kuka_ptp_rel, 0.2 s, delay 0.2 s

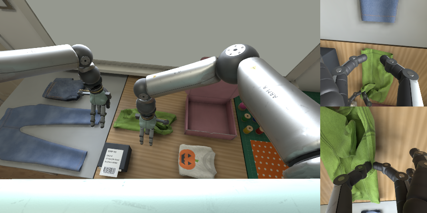R joints 83 -2 -116 87 -63 -6 8, 434 55 53, 1 0 -100, -99 17 0, 0, tips 0 -12 143, 23 77 145, 0 5 143, -23 79 145. L joints 87 43 -109 92 -73 0 -49, 514 278 112, -8 2 -100, 99 -15 -8, 25, tips 0 22 145, 23 -103 129, 0 -21 146, -23 -101 130. Torso joints 795. Base. Head 0 57. Camera 126 2 748, 54 0 -84, 0 -100 0

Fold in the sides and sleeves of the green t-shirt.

R: PTP_REL {A1 1.46, A2 1.62, A3 1.12, A4 3.00, A5 -1.25, A6 0.24, A7 1.13}
L: PTP_REL {A1 0.10, A2 0.04, A3 0.03, A4 0.06, A5 -0.09, A6 0.07, A7 0.02}
L: GRIP(25.8)
SET_torso({t1 -1.0})
